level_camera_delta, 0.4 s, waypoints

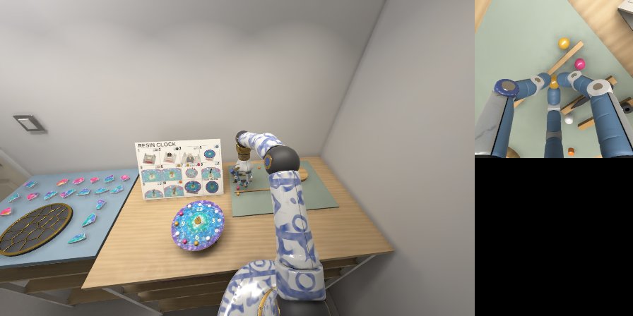R 40 642 563, 5 97 -25, -33 26 91, 10, tips 0 -13 146, 11 6 146, -11 6 146. Base. Camera 704, 0 64 77, 100 0 0

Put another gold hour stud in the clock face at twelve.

R457480474510431516490t500511495i487493492m514492491
